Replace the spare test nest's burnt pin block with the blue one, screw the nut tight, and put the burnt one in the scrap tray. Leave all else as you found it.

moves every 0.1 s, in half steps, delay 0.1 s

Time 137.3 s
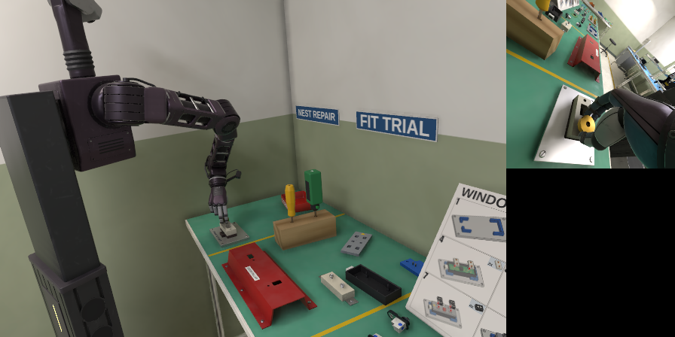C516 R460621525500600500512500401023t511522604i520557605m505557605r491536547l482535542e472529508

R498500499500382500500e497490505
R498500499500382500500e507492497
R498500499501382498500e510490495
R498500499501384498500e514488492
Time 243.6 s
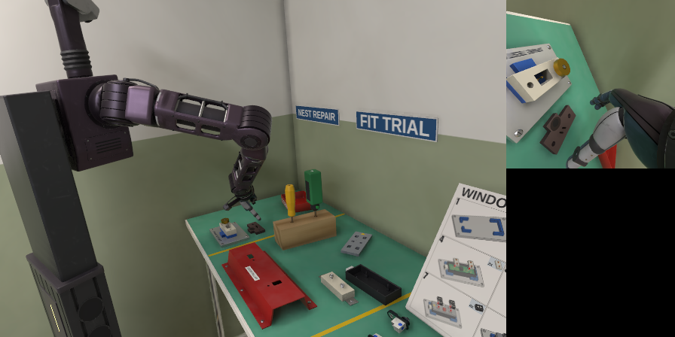C516 R487620525541589521462496592081t512489603i520590604m505590605r492534554l482532549e495531452

R498526499l500501501
hold
hold
hold
hold
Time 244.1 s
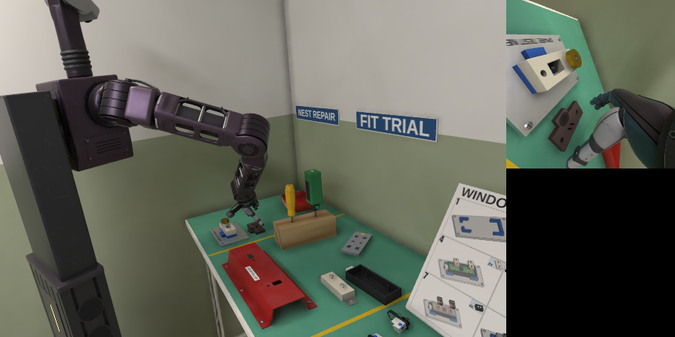C516 R487624525542588521461496592081t512489603i520590604m505590605r492534555l482533550e493536453

hold
R499498502
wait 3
R496512502500498500500
R496526502500496500500
R496534502501496498500
R497530501499496497500
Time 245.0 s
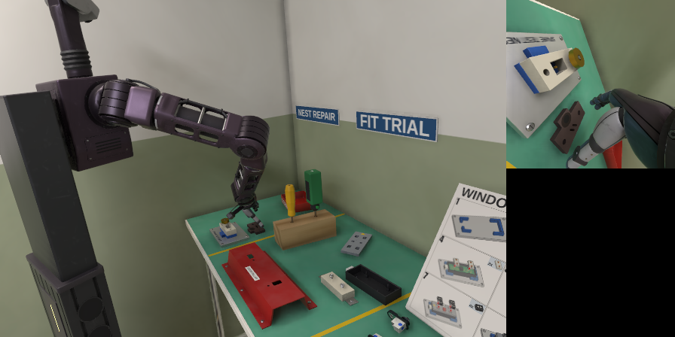C516 R487627526541588522460496592081t512489603i520590604m505590605r492534555l482533550e492538453

R497526501
R497520501500496500500
R497512501
hold
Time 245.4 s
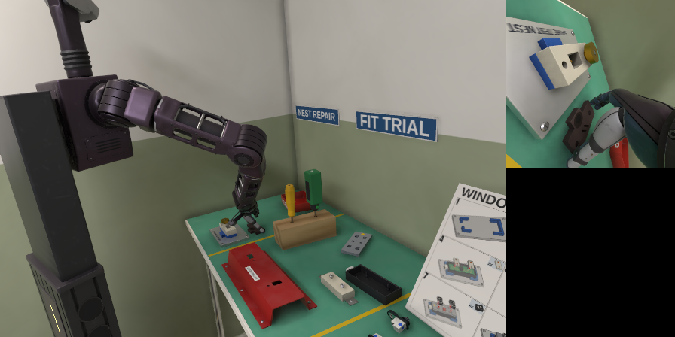C516 R487632526542588522458497591081t512489603i520590604m505590605r492534555l482533550e490543453

hold
R497498501500502500500t500505501i500493501m500494500
Ri500492501
R497498501500502500500i500492501m500494500
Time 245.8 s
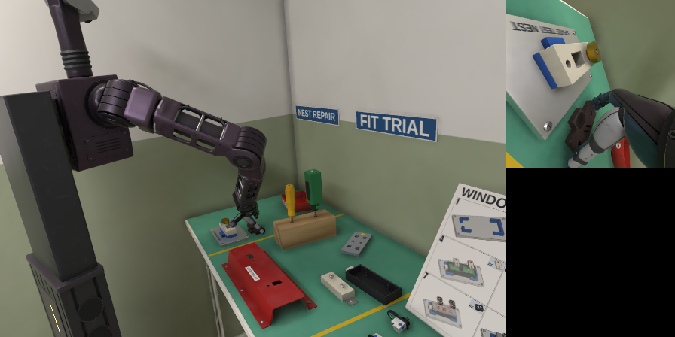C516 R487633526541588523458496591081t512491604i520586605m505587605r492534555l482533550e490544453

R497500501t500503501i500498501m500499500
Rt500511502i500496501m500497500r500500499l500500499
Rt500518503i500492502m500494501r500500497l500500498
Rt501522503i500490502m500491501l501500498
